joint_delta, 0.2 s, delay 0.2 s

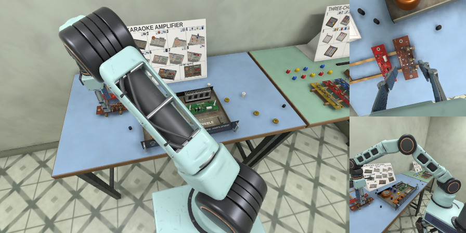R joints -40 51 -13 70 12 60 116, 552 330 65, 0 0 -100, -100 1 0, 70. Torso joints 318. Base. Camera -9 120 644, 58 -12 -81, -21 -98 0

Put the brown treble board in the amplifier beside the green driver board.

R506520506508507469491500
